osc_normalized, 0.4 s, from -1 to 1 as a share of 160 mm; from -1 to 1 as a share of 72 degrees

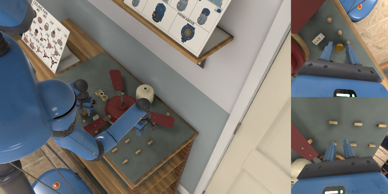R 510 -169 887, 0 0 -100, -97 -25 0, 28. L 370 147 842, 0 0 -100, -64 77 0, 44. Base. Camera -131 -797 2284, 45 44 -78, 75 -66 6

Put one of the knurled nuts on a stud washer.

[0.000, 0.000, 0.000, 0.000, 0.000, 0.000, 0.41, 0.000, -0.002, -0.003, 0.000, 0.000, 0.000, 0.91, 0.000, 0.000, 0.000]
